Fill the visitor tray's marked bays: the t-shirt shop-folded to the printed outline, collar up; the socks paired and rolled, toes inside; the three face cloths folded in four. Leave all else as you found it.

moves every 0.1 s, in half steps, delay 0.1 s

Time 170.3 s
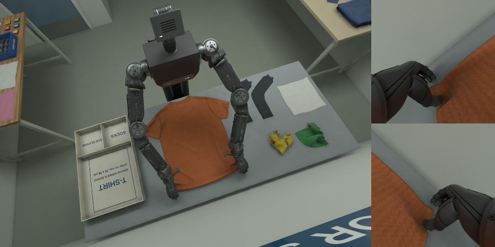C570 R467793239504599487531486406043t513511604i518567605m503567606r489567602l477569592e421716322 L571793276506599487457514589042t513488604i518433605m504433605r490433602l477431592e564714367

R499444506t500500501e469462487 L499444506500506500500
R497434510t500502500 L499434508500508500500
R497438512502494502500 L497438510502514500500m500501500
R495448515502488502500 L497448514502520502500
R490460519504480502500 L498460520504524502500
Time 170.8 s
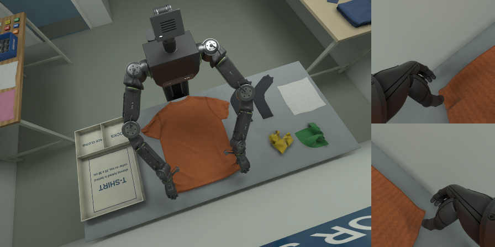C570 R467784240504599487531486406043t513511605i518567605m503567606r489567602l477569592e414709320 L571784276506599487460514591042t513488604i518433605m504433605r490433602l477431592e571707370

R484466524504478502500 L501466526504526502500e532462517
R479468532504476504500 L499468534506528499500
R474470539504474504500 L500472542506528499500
R466472547504474504500 L499474550506530501500
R461474552504474502500 L502476558506530501500
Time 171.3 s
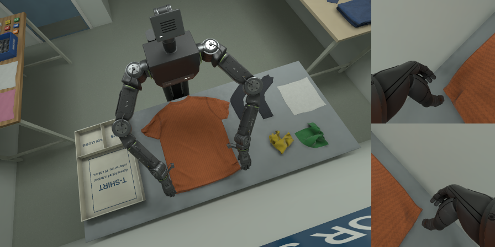C570 R463775245504599490546490412042t513512604i518567605m503567606r489567602l477569592e404702320 L571775282504599490480511597042t513488604i518433605m504434605r490433602l477431592e579699375

R456478559504474502500e437466516 L502476564506528501500
R450480565506474503500 L503478572506528501500
R445482572506474503500 L502482580506528501500
R439482578506474503500 L503484588506528501500
R434484585504474504500 L503486594506528499500
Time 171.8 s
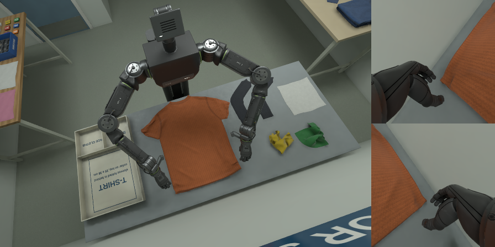C570 R454771257503600494563493423042t513512604i518567605m503567606r489567602l477569592e388695324 L572770296501600493502507600042t513488604i518433605m504434605r490433602l477431592e588691386

R431486591504474504500 L504488600506530499500
R425490598506474503500 L505490608506530499500
R421492600506476503500 L505492614506528501500e531494589
R421494600506476501500 L505494612506526501500e528502600
R425496596504478502500 L504496606506524501500
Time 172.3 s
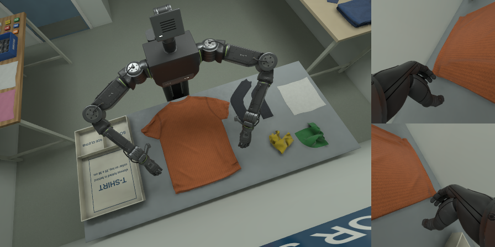C570 R438768277501600497577497436042t513512604i518567605m503567606r489567602l477569592e370690337 L573768317501600497523503597042t513488604i518433605m504434605r490433602l477431592e596686403

R436498583504482502500 L505498590504522502500
R450498565504486502500 L503500572504516502500
R470500539 L502500544504510500500
R486500517502496502500 L500500522
L501500506502502500500
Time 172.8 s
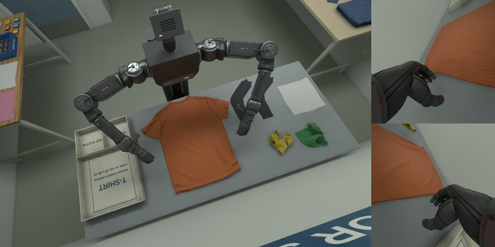C570 R425767293501600499584499446042t513512604i518567605m503567606r489567602l477569592e358689351 L573767336500600499537500593042t513488604i518433605m504434605r490433602l477431592e599687420

R498500502
hold
hold
B499500500
B492500500
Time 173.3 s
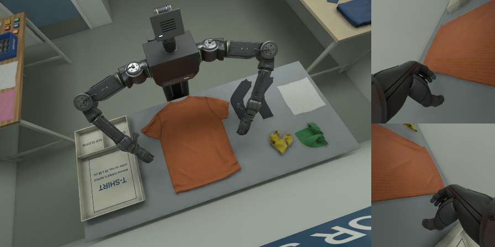C570 R424767294500600500585500447042t513512604i518567605m503567606r489567602l477569592e357689352 L574767336500600500538500593042t513488604i518433605m504434605r490433602l477431592e599687420

B480499500
B466498500
B454498500
B444497499
B439497499
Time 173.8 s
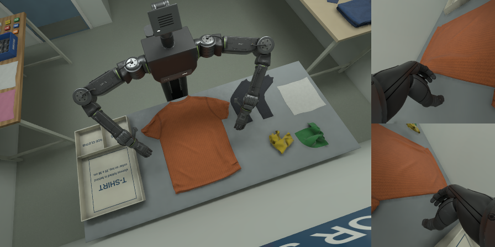C570 R420768305500600500585500447042t513512604i518567605m503567606r489567602l477569592e352689364 L569768348500600501538499593042t513488604i518433605m504434605r490433602l477431592e595687433

B439497500
L500502498 B443497500
B450497500
B460498499
B473499500
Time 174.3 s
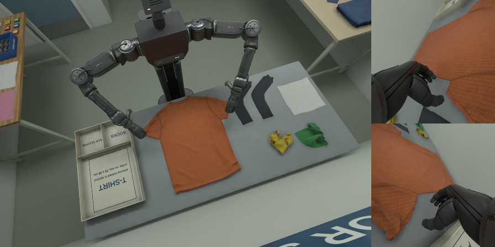C570 R408767335500600500585500447042t513512604i518567605m503567606r489567602l477569592e342689392 L557767378500600500538500593042t513488604i518433605m504434605r490433602l477431592e584687460

B487500500
hold
hold
hold
hold
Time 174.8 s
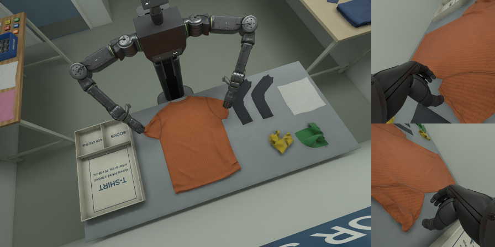C570 R406767341500600500584500447042t513512604i518567605m503567606r489567602l477569592e339689399 L555768384500600500538500593042t513488604i518433605m504434605r490433602l477431592e581687467

hold
hold
hold
hold
hold
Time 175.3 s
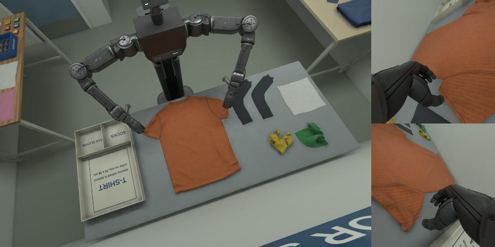C570 R406767342500600500584500447042t513512604i518567605m503567606r489567602l477569592e339689400 L555767384500600500538500593042t513488604i518433605m504434605r490433602l477431592e581687468

hold
hold
R500500502500494500500 L500502504500506500500
R502504502500488500500 L502506504500512500500
R502510502500480500500 L504510504500520500500
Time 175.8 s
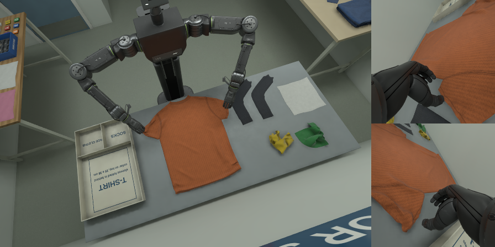C570 R406767342500600500585500447042t513512604i518567605m503567606r489567602l477569592e339689399 L555768384500600500539500592042t513488604i518433605m504434605r490433602l477431592e581687468

R502516502500474500500 L504514504500526500500
R500520504500468500500 L505518506500532500500
R500522504500464500500 L505522508498536500500
R502526504500462500500 L507524507498538500500
R502528502500460498500 L507526505498538500500
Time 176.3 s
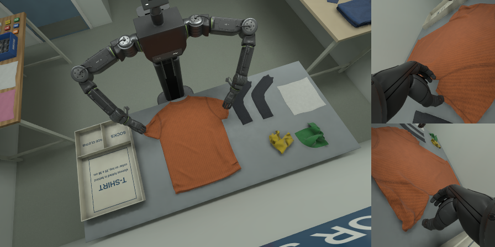C570 R406771342500600500594500465042t513512604i518567605m503567606r489567602l477569592e341691396 L556771385500600501556499583042t513488604i518433605m504434605r490433602l477431592e581690466

R502530502500460498500 L504530504500538500500
R502530502498460500500 L502532504500540500500
R500532502498462500500 L502534504498540500500
R500534502498462500500 L500534504498538500500
R500538504500468500500 L500536504500532500500
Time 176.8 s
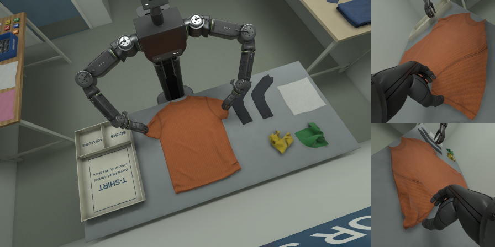C570 R407778342500600500600500495042t513512604i518567605m503567606r489567602l477569592e346695391 L557778385500600500578500563042t513488604i518433605m504434605r490433602l477431592e580695461

R500538502500476500500 L500538502500524498500e489522469
R500540502500484500500 L500542502500516498500e489520469
R500542502500488500500 L500544502500512500500
R498544502500492500500 L500544502500508500500
R498540502500492500500 L500542502500508500500
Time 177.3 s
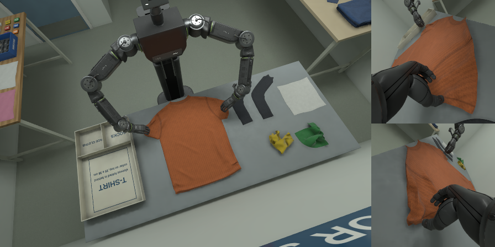C570 R407786342500600500599500512042t513512604i518567605m503567606r489567602l477569592e351701387 L557786386500600500588500548042t513488604i518433605m504434605r490433602l477431592e578700455

R498534502e519516488 L498536502
R500526502498496500500 L498528502500504500500
R500516502 L498516502
hold
hold
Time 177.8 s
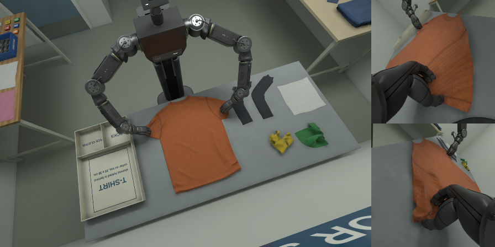C570 R407794342500600500599500517042t513512604i518567605m503567605r489567602l477569592e355704385 L558794386499600500590500544042t513488604i518433605m504434605r490433602l477431592e576705451

Lm499499501
Lt500500501
Rt500503500i500497500m501497500r500497500l500498500 Lt500497500i500503500m500502500r500503500l500502500
R502500502t500505500i500495500m500495500r500495500l500496500 L498502500t500495500i500505500m500505500r500505500l500504500
R504500502m500495500 L496502500l500504500
R506500501t500504500i500495500m500495500r500495500l500496500 L494502499t500496500i500505500m500505500r500505500l500504500
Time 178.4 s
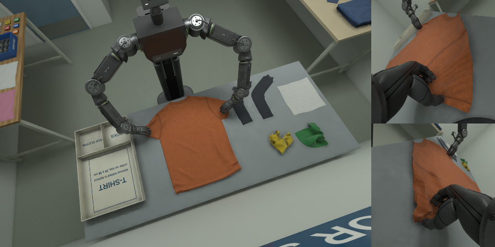C570 R407794342501600500599499517038t513514604i518565605m503565605r489565602l477567592e355704385 L557794386500600500590500544038t513486604i518435605m503435605r490435602l477433592e575705451

R506500501t500504500i500495500m500495500r500495500l500496500 L494502499t500496500i500505500m500505500r500505500l500504500
R506500501t500504500i500495500m500495500r500495500l500496500 L494502499t500496500i500505500m500505500r500505500l500505500
R506500501t500504500i500495500m500495500r500495500l500496500 L494502499t500496500i500505500m500504500r500505500l500505500
R508502503t500504500i500494500m500495500r500495500l500495500 L492502499t500496500i500505500m500504500r500505500l500505500
R508502503t500504500i500494500m500495500r500495500l500495500 L492502499t500496500i500505500m500504500r500505500l500505500
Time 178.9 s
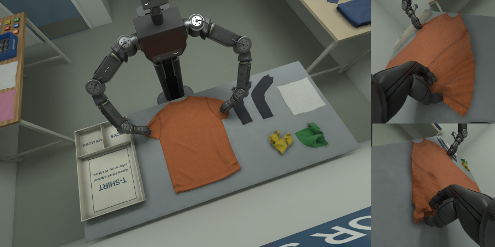C570 R408794342501600500599499517027t513519604i518559605m503558605r489558602l476561592e355705385 L556794385500600500590500544028t512483604i518442605m503442605r490442602l477439592e575706451

R506502503t500504500i500494500m500495500r500495500l500495500 L494502499t500496500i500505500m500504500r500505500l500505500
R506502501t500504500i500494500m500495500r500495500l501494500 L494502499t500495500i500505500m500504500r500505500l500505500
R506502501t500504500i500494500m500495500r500495500l501494500 L494502499t500495500i500505500m500504500r500505500l500506500
R506502503t500505500i500494500m500495500r500495500l500494500 L494502499t500495500i500506500m500504500r500505500l500506500
R506502503t500505500i500494500m500495500r500495500l500494500 L494502499t500495500i500506500m500504500r500505500l500506500
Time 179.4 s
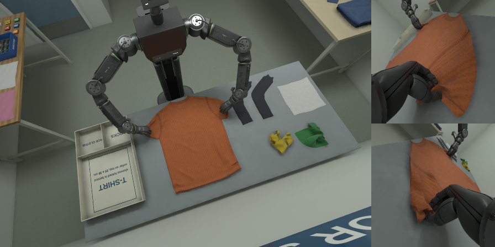C570 R410794342501600500599500517012t513525605i518549606m503550605r489550602l477553592e356705384 L555794384500600500590500544016t512477605i518449606m503449605r490450602l477448592e575706450

R506502503t500505500i500494500m500495500r500495500l500494500 L492502499t500495500i500506500m500504501r500505500l500506500
R506502503t500505500i500493499m500495500r500495500l500494500 L492502499t500494500i500506499m500504500r500505500l500506500
R506502503t500506500i500493498m500495500r500495500l500494500 L494502499t501494500i500506499m500505500r500505500l501506500
Rt500507499m500495500r500494500l500494500 Lt501494500i500506499m500505500r500505500l501505500
Rt500505499i500497499m500499500 L496502500t501493499m500505500r500504500
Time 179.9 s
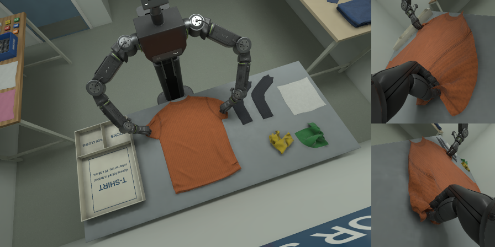C570 R411794343500600499599500517002t513528605i518543606m503543605r489544602l476544592e356705384 L553794384500600500590500544004t512472605i518456606m503455605r490457602l476456592e575706450

R502502502t502523491i498488495m501495497 Lt501497499m500505500
Rt505538480i497480489m501490494 Lt501487496i499505498m500503498
Rt507546469i496474484m501487492 Lt504470487i498514494m501506496
Lt506457475i497522488m501510493
Lt508455471i497525486m501512493
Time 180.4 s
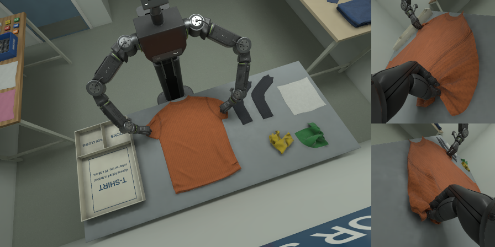C570 R412794343500600499599500517000t513530605i518542606m505542606r489539602l476539592e356705384 L553794383500600500590500544000t512471605i518458606m503459605r489461602l477460592e575706450

Rt507544470
Lt508456470i497526485
hold
Lt508456470m501513493
R500496502
R502488504
R507476505500502500500
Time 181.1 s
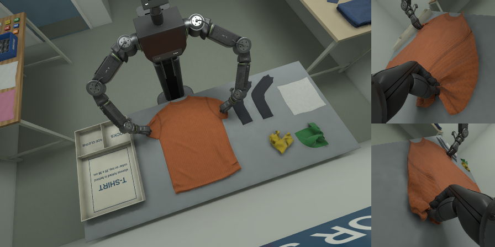C570 R412794343500600499599500517000t513531605i518542606m504542606r489539602l477539592e356705384 L553794383500600500590500544000t512469605i518457606m503458605r489461602l477460592e575706450

R513466507 L500502502
R517458508500504500500
R521454508
R525452508500504502500e494472497
R529454509500506502500e497472494
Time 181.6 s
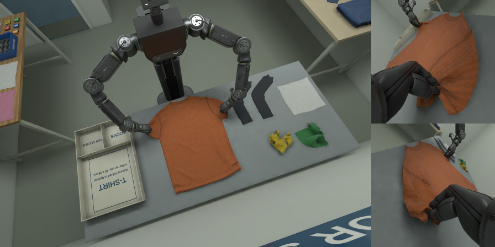C570 R415787344500600499599500515000t513531605i518542606m504542606r489538602l477539592e354701385 L553794383500600500590500544000t512469605i518458606m503458605r489461602l477460592e575706450

R531456511500508502500
R536456515500508504500
R540458514500508504500
R542460516501508506500
R544464516500508504500
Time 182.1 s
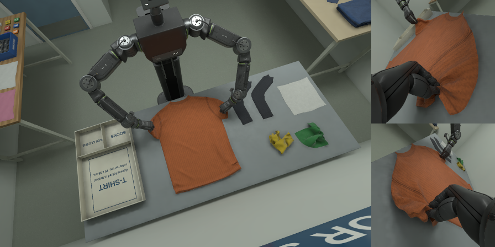C570 R421778346498600499599502510000t513531605i518542606m504542606r489538602l477539592e353695384 L553794383500600500590500544000t512469605i518458606m503458605r489461602l477460592e575706450

R546466518500508504500
R548472517500508504500
R548476517501508506500e524478478
R550480517501508506500
R550482517501510508500
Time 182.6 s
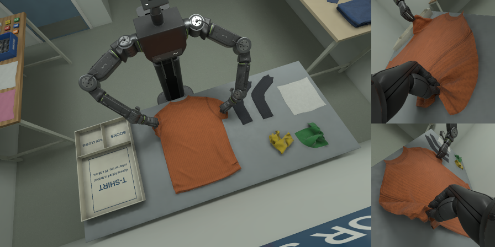C570 R431771349494600500600506504000t512531605i518542606m504542606r489538602l477539592e356691381 L553794383500600500590500544000t512469605i518458606m503458605r489461602l477460592e575706450

R552486517499510508500
R552486519499510508500
R554488519499510508500
R554490521501512508500e549482469
R556492519501512508500
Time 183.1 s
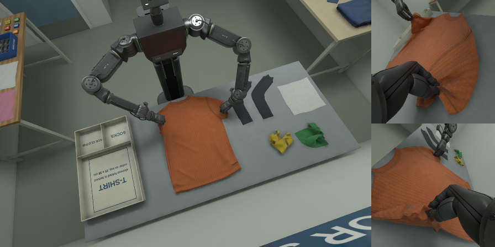C570 R441768353488599500599512497000t512531605i518542606m504542606r489538602l477539592e363687375 L553794383500600500590500544000t512469605i518458606m503458605r489461602l477460592e575706450

R554494519501512508500
R552500519501512508500
R552504519501512508500
R552512519501512508500
R552516519501512508500
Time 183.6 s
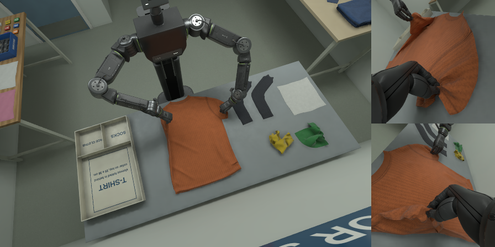C570 R454767357481598503597519487000t512531605i518542606m504542606r489538602l477539592e375685369 L553794383500600500590500544000t512469605i518457606m503458605r489461602l477460592e575706450

R550522517501512508500
R550526517501510508500e568512481
R548528515501510508500e565516486
R544528516501510508500e561518488
R540530514501512506500e556524493
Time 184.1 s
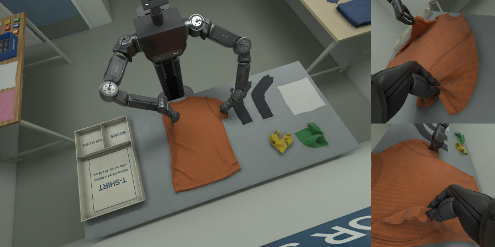C570 R465772361475597505594526479000t512531605i518542605m504542606r489538602l477539592e389687365 L553794383500600500590500544000t512469605i518457606m503458605r489461602l477460592e575706450

R538534514501510506500e554528495
R535536513503510506500e554528497
R533542511503510506500
R529542511503510506500
R525542510500508504500
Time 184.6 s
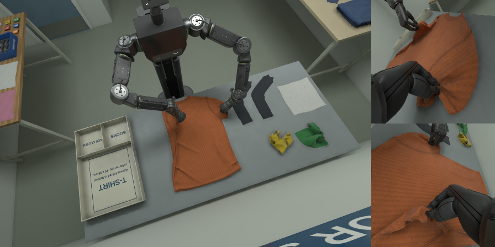C570 R474780363471595509591531472000t512531605i518542605m504542606r489538602l477539592e400693364 L553794383500600500590500544000t512469605i518458606m503458605r489461602l477460592e575706450

R521538508500506504500
R515532507500506502500
R511520505500504502500
R504510502
hold
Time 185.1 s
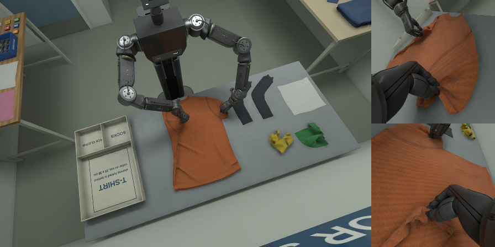C570 R478788365468594512588534468000t512531605i518542605m504542606r489538602l477539592e407699365 L553794383500600500590500544000t512469605i518457606m503458605r489461602l477460592e575706450

hold
hold
Ri496474485
hold
R498500500
R498500498
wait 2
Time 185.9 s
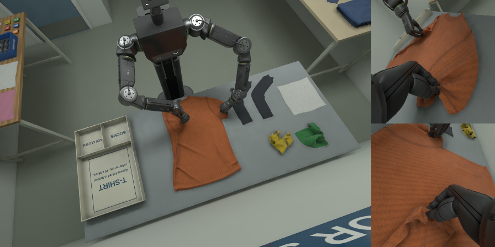C570 R478788365468594512588534468000t512531605i518541605m504542606r489538602l477539592e408699365 L553794383500600500590500544000t512469605i518457606m503458605r489461602l477460592e575706450

hold
R502500502
R506500503
R513502507
R517504508
R519504510
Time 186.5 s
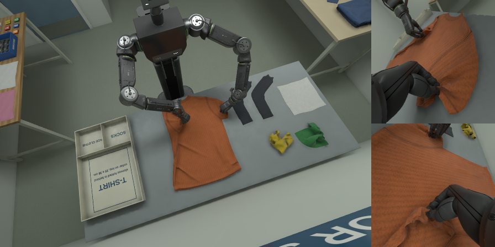C570 R480789365468594512588534468000t512531605i518541605m504542606r489538602l477539592e409700365 L553794383500600500590500544000t512469605i518457606m503458605r489461602l477460592e575706450

R521504512
R521504512
R519504510
R515504509
R513504507
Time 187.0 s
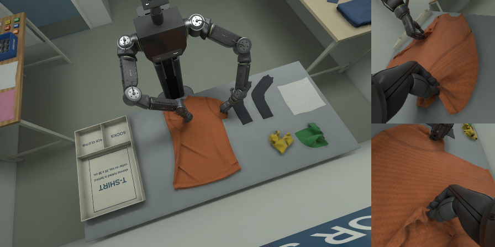C570 R485790367468594512588534468000t512531605i518541605m504542606r489538602l477539592e413702366 L553794383500600500590500544000t512469605i518457606m503458605r489461602l477460592e575706450

hold
hold
hold
R498498502
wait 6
Rt508544471
Rt507539477i497479489m500490494r500503500l499503500
Rt503518491i499497497m499503498r499510501l497513502
Rt501492499i500517501m499515500r499518501l499521501
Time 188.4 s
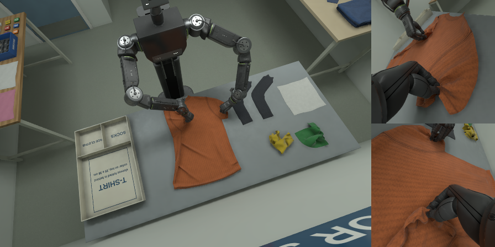C570 R486790368468594512588534468000t512531605i518541605m504542606r489539602l476540592e415702366 L553794383500600500590500544000t512469605i518457606m503458605r489461602l477460592e575706450

Rt501484500i500520501m499519500r500519500l501521499
Rt501479501i499521499m499517500r501512499l502515498
Rt500487501i499511499m500510500r501509499l502507499
Rt500496500i500504499m500503500r500506500l501503499
Rr500504500
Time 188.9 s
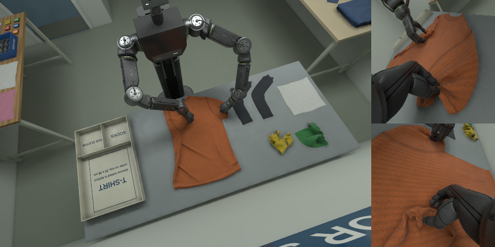C570 R486790368468594512588534468033t513517605i518562606m503562605r489559602l476563592e415702366 L553794383500600500590500544000t512469605i518457606m503458605r489461602l477460592e575706450

Ri500499500
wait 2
R498498500497500494500e498496498
R498494500495500488500
R496492500492500481500
R496490502491500475500
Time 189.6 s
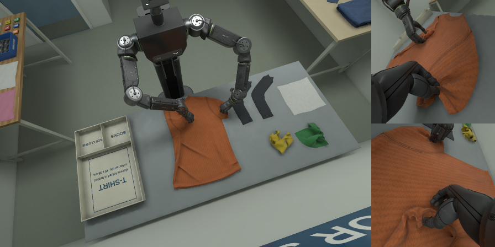C570 R486790368471595510589531467035t513515605i517563605m503563605r489563602l477565591e414702366 L553794383500600500590500544000t512469605i518457606m503458605r489461602l477460592e575706450

R496490502489500469500
R498490502489500465500
R500492502486500463500
R502496504487500465500
R515498505487500467500
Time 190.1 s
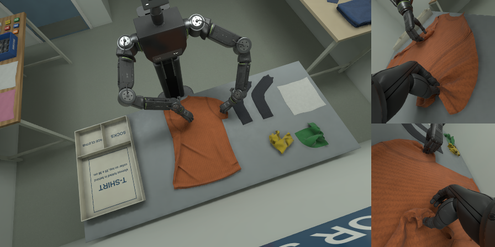C570 R487788367493600502594507466035t513515605i517563605m503563605r489563602l477565591e402706366 L553794383500600500590500544000t512469605i518457606m503458605r489461602l477460592e575706450

R531500507489500469500
R554502513489500471500
R566500516492500477500
R550478513495502486500e527518505
R523452506500504498500
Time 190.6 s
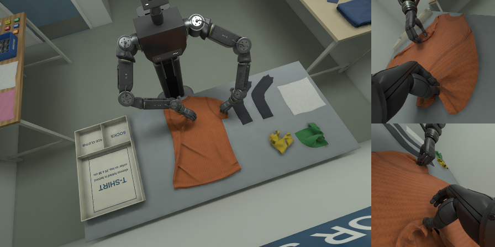C570 R495788369515599494593484466035t513515605i517563605m503563605r489563602l477565591e398719371 L553794383500600500590500544000t512469605i518457606m503458605r489461602l477460592e575706450

R496432500503506506500
R482430498505508510500
R473442495505510510500
R471456491503512508500
R464468485503514506500
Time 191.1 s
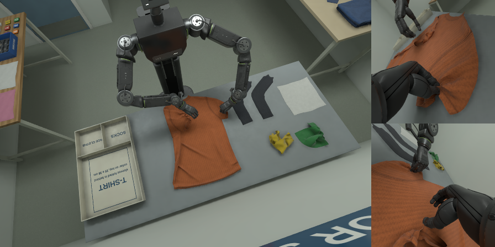C570 R496776369513599495591486462035t513515605i517563605m503563605r489563602l477565591e399711368 L553794383500600500590500544000t512469605i518457606m503458605r489461602l477460592e575706450

R458474484502514504500
R452476481502514504500
R448478477502512504500e460474500
R441480472503512506500e456468500
R435482468505512506500e450466503
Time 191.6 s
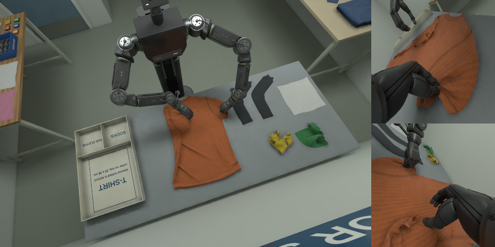C570 R488770366509599495588490453035t513515605i517563605m503563605r489563602l477565591e391707368 L553794383500600500590500544000t512469605i518457606m503458605r489461602l477460592e575706450

R428484465505514506500
R424484463503514506500
R418486460503514506500
R413488456502514504500
R407490451502514504500e432470525
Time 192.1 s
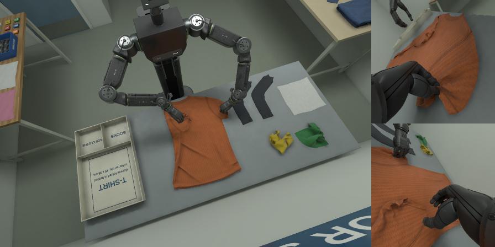C570 R472766357505600497582495443035t513515605i517563605m503563605r489563602l477565591e378700370 L553794383500600500590500544000t512469605i518457606m503458605r489461602l477460592e575706450

R405492449503514506500e434468527
R405494449503512506500e440470528
R411496450502510504500e448472527
R423498457502508504500
R438498466502508504500
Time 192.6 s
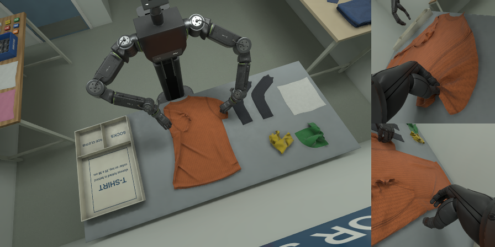C570 R453765347502600499577498436035t513515605i517563605m503563605r489563602l477565591e364694376 L553794383500600500590500544000t512469605i518457606m503458605r489461602l477460592e575706450

R462498482
R481498492
hold
hold
hold
